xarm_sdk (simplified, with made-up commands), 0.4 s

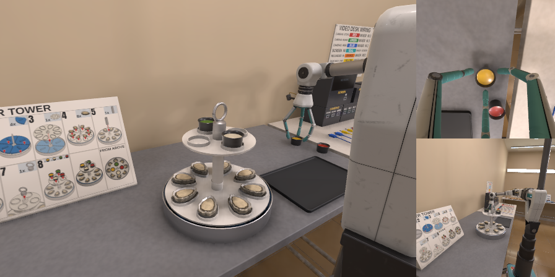R 412 -631 859, 0 0 -100, -69 -73 0, 65, tips 0 -39 199, 34 20 200, -34 19 199. Base. Camera 14 366 1253, 65 -66 -38, -71 -71 1
arm.set_servo_cartesian([412.3, -630.6, 858.7, 180.0, 0.1, -43.3])
arm.set_gripper_position(318)
arm.move_thumb(0.0, -39.3, 199.4)
arm.move_index(33.8, 19.6, 199.5)
arm.move_middle(-33.8, 19.3, 199.5)
base.move(0.0, 0.0, 0.0)

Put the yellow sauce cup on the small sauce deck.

arm.set_servo_cartesian([412.1, -630.3, 843.7, 180.0, 0.1, -43.1])
arm.set_gripper_position(321)
arm.move_thumb(0.0, -39.5, 199.4)
arm.move_index(34.0, 19.3, 199.6)
arm.move_middle(-34.5, 19.3, 199.5)
base.move(-0.1, 0.0, 0.0)
